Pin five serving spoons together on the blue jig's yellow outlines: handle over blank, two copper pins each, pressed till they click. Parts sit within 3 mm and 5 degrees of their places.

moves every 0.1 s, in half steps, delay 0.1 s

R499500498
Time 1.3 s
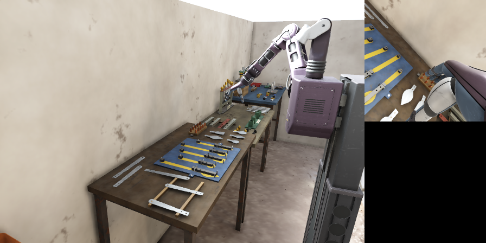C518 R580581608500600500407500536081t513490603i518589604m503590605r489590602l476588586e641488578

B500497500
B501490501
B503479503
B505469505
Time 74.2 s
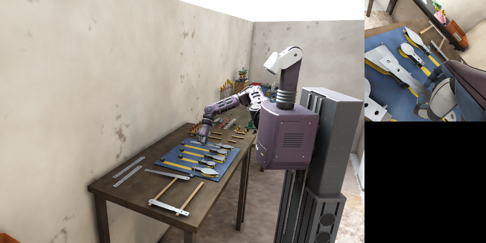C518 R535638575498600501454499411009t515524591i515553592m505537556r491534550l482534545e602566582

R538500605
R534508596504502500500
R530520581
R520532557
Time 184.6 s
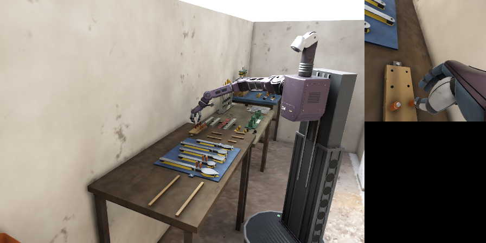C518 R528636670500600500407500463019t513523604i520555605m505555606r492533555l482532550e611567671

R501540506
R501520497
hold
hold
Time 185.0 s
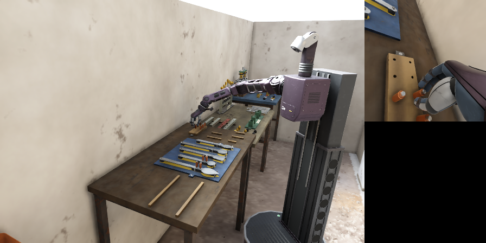C518 R528643672500600500407500463019t513523604i520555605m505555606r492533555l482532550e608572668

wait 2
Rt500504500i500495500m500494500
hold
R500500500t500504501i500494500m500494500
Rt500504500i500494499m500494499
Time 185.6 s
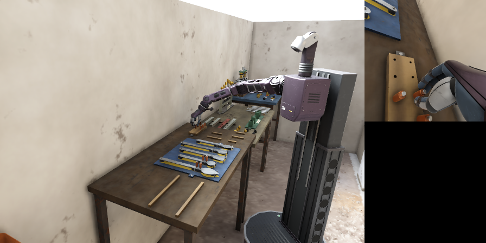C518 R529643672500600500407500463013t513526604i520551606m505551606r492533555l482532550e608572669

Rt500505500i500494500m500494500
Rt500502500i500498500m500495500
Rt500504499i499499499m500499499
R503498497t501509497i498497498m500498498r500501499l500501499
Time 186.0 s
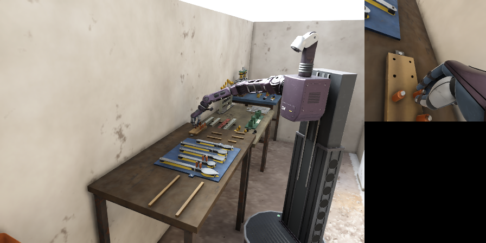C518 R528643672500600500407500463006t513528605i521547606m505545606r492533555l482532550e608572668

Rt501510496i499496498r500500497l501500498
Rm500497498l501500498
R501490497t500507498i499495498r500500498l501500498
R501478497m500496498r500500498l500500498
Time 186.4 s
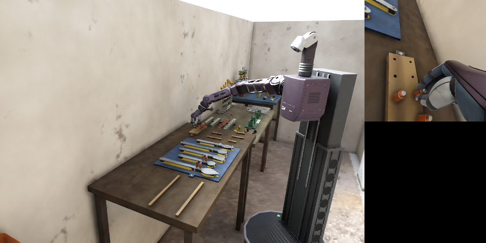C518 R528643672500600500407500463005t513530604i520548605m505546605r492533553l483533548e608572668

R503458492r500500498l500500498
R504440479
R506440454t501508498r500500498l500501498
R509456420
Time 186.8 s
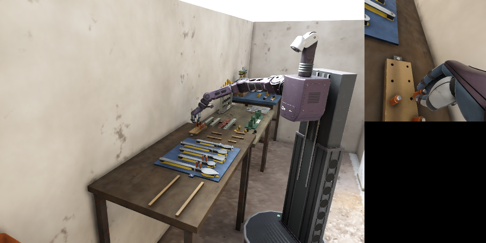C518 R529636671500600500407500463005t513529604i520547605m505546605r492533550l482533546e611568671

R514478394t501510497r500501498
R514490383t501511497i499495499l500501499
R515498383t501512496i499494498m499495497l500501499
R515498383t501511496r500501499l500501499
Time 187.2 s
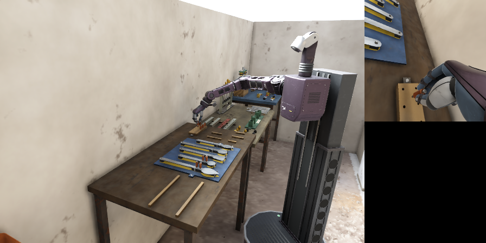C518 R531631653500600501407500463005t513530604i520548605m505546605r492534548l482534544e614565673

R516500385i498493497
R515500383e472506486
R515500383
R515498383m500496499r499501499
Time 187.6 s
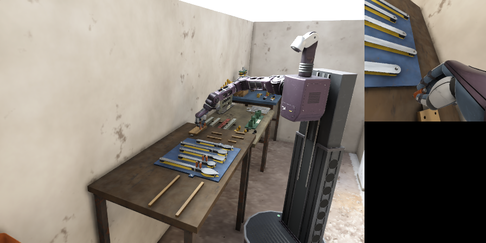C518 R534631631500600500407500463003t513531604i520548605m504545604r492535547l482535543e611566671

R516500385
R515498383
R515498383
R515500383
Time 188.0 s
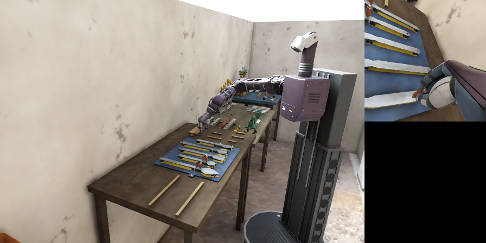C518 R537631608500600500407500463003t513531604i520548605m504545605r491536547l482535543e602570665

R516500385e443526444
R515500383e440522436
R516498385e445526432
R516500385e447532422
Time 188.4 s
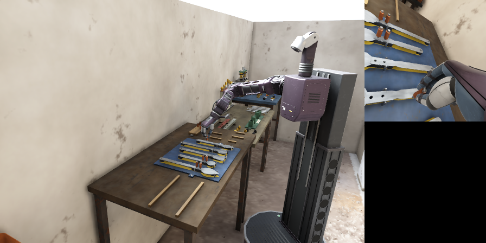C518 R540631586500600500407500463003t513530604i520548605m504545605r491536547l482535543e591575654

R515504392e454528422
R513510403
R511518428
R509526455
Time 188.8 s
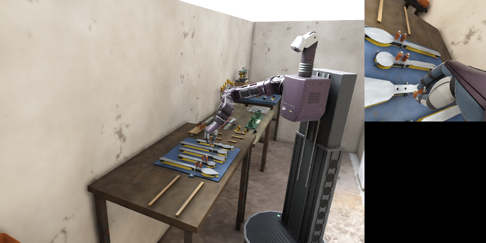C518 R543631565500600500407500463003t513531604i520548605m504545605r491536547l482535543e582581639

R504524479
hold
hold
hold
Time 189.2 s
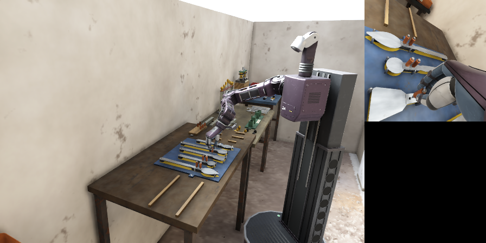C518 R544636559500600500407500463003t513530604i520548605m504545605r491536547l482535543e580584633

R502502499i498491497
R502506499m500496498
R502510499
R502508499
R502508499
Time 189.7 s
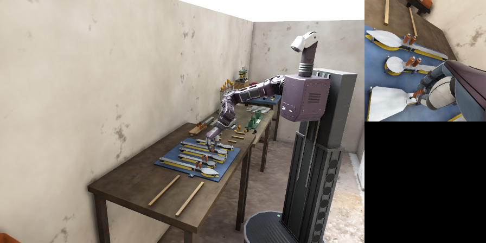C518 R543637559500600500407500463003t513530604i520547605m504544605r491536547l482535543e581585633

R502510499
R504512498
R504514498
R504516498
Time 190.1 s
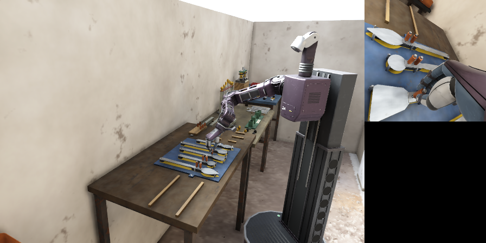C518 R544639559500600500407500463003t513530604i520547605m504544605r491536547l482535543e581586633

R504518498
hold
hold
hold
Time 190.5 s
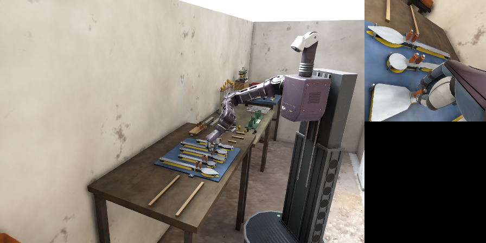C518 R544641559500600500407500463003t513530604i520547605m504544604r491536547l482535543e582587633

R502504499t500506498i499496498m500499499
R502500499t500501500i500499500m500499500
R502498499t500498500i500502500m500502500
R502494499t500496500i500504500m500504500
R503480501t500493500i500508500m500509500r500500501l500500501
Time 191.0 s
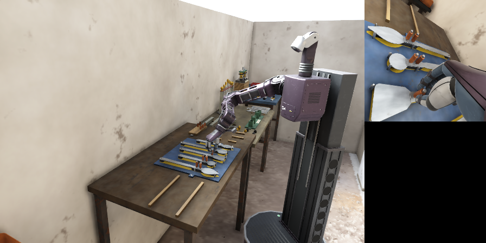C518 R544640559500600500407500463007t512528604i520549606m504545604r491536547l482535543e582587633

R503466507t500495500i500507499m501511500r500498505l500499503
R501460532t500498500i500504500m501507501e503468533
R498462562i500501500m501502501r500498503l501498504
R496476593r500500504l501499503
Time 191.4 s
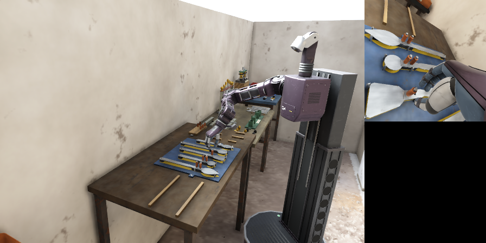C518 R544634563500600500407500463020t512523604i520556605m505556605r491534551l481534546e581584636

R497488610i500499500l500500502
R497498621l500500501
R495500622r500500502l500500501
R495500622
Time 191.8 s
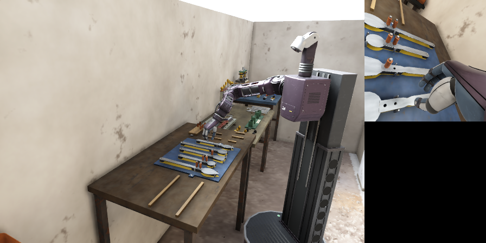C518 R542632585500600500407500463019t512524604i520555605m505555605r491534555l482533549e590577652

R493500622l501500501
R495498622
R495498622
R495498622
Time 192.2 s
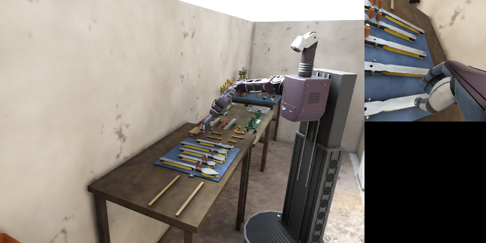C518 R541632609500600500407500463019t512524604i520555605m505555605r491534556l482533550e603571666

R493500622
R493500622
R495500622
R495500622
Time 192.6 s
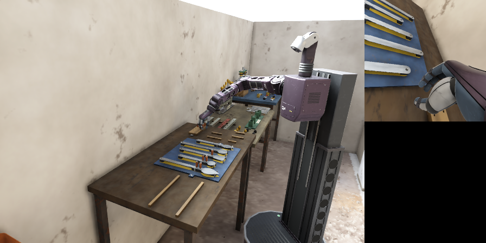C518 R539632633500600500407500463019t512524604i520555605m505555605r491534556l482533550e614565673

R494500620
R494502620
R494508613
R496530588
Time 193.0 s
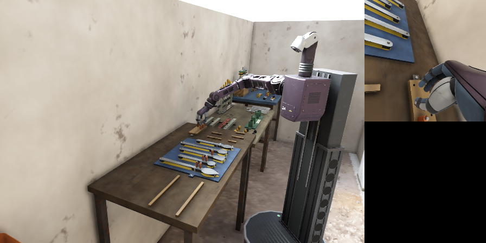C518 R538633657500600500407500464019t512524604i520555605m505555605r491534556l482533550e619563675

R497548555
R499552524
R501540506e479512492
R501522497e487506495
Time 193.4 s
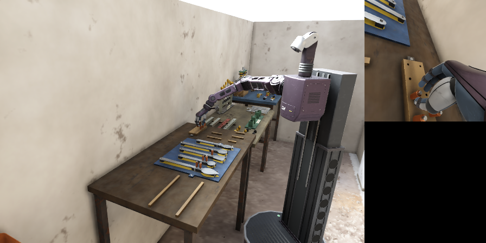C518 R537641668500600500407500463019t512524604i520555605m505555605r491534556l482533550e617566674

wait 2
R501498497
hold
Rt500504500i500495500m500495500
hold
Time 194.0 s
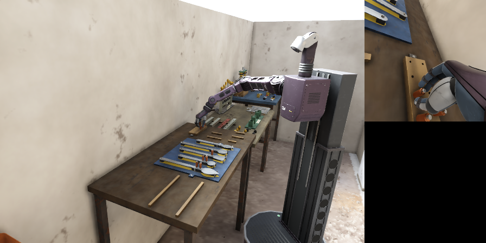C518 R537643668500600500407500463019t512524604i520555605m505555605r491534556l482533550e616566673

R500498496t500504500i500495500m500495500
Rt500504500i500495500m500495500
Ri500495500m500495500
Rt500504500i499494500m500494500
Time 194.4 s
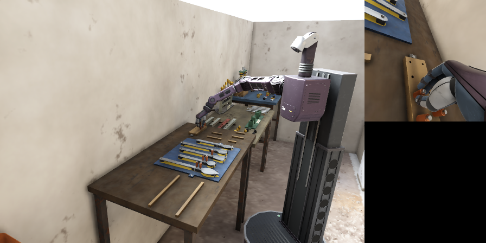C518 R537643668500600500407500463009t512528604i520549606m505549605r491534556l482533550e616566673

Rt500501500i499498500m500499500
Rt501506498i499497498m500498498r500500499
Rt502511496i499496497m499496497r500500497l500500498
Rt502513495i499494497m499495497
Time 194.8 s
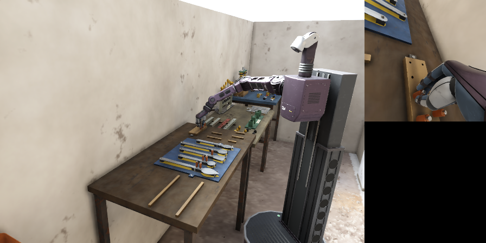C518 R537643667500600500407500463006t512528605i520547606m506546606r491534556l482533550e616566673

R501492497t501512496
R501478497i498493498m500495498r500500498l501500498
R501458491t501510497r500500498
R501438476r500500498l501500498
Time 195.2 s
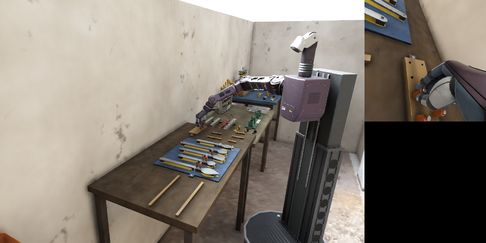C518 R537642668500600500407500463004t512531604i521548605m505546605r492533553l482533547e616566674

R502438449
R503456414i498492497r500500498l500500498
R503480390
R501492380
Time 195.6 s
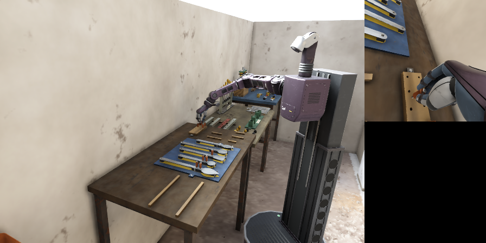C518 R538631659500600500407500463004t512530604i520547606m505545605r492533551l483533545e619562675

R500498378r500501498l500501499
R502500377
R503500379
R503498379
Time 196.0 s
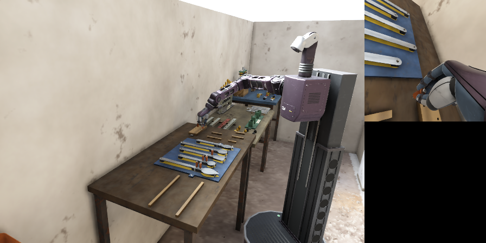C518 R538631636500600500407500463004t512530604i520547606m505545605r492534548l482534544e615564673

R501498380e445518469
R501500380
R500500378
R503500379
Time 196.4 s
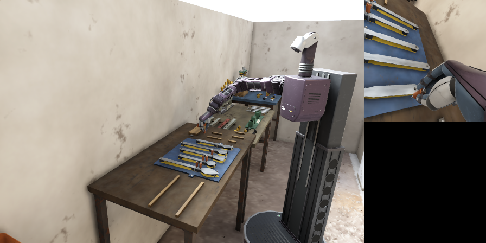C518 R538630613500600500407500463004t512530604i520547606m505545605r492534548l482534544e605568667

R503498379
R504498381
R504500381
R503500379e440526419
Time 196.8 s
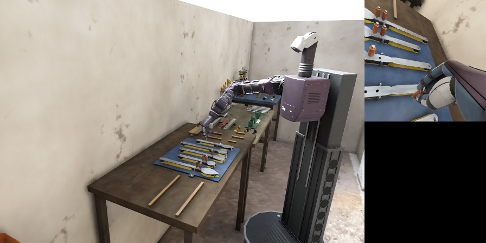C518 R539630589500600500407500463004t512530604i520547606m505545605r492534548l482534544e593574656

R503504388e446520419
R503510399e456522421
R502518423e470520439
R502526454
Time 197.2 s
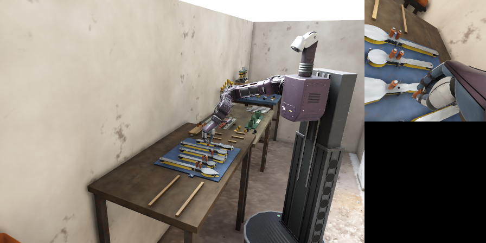C518 R539632567500600500407500463004t512530604i520547606m505545605r492534548l482534544e582579640

R502522480
R503514492
hold
hold
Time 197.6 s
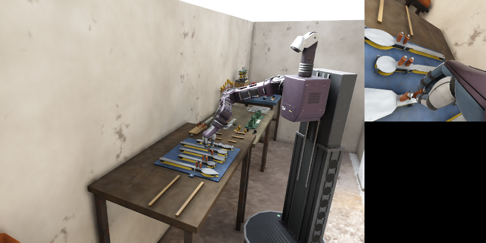C518 R539636561500600500407500463004t512530604i520547606m505545605r492534548l482534544e580582634

hold
R502502499
R501504502t501511496i498491497r500501499l500501499
R500506500
R502506499
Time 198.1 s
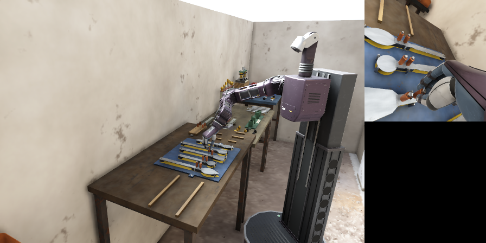C518 R539637561500600500407500463004t512530604i520547606m505545605r492535548l482535543e580582634

R503508497r500501499
R502510499
R502512499
R504514498
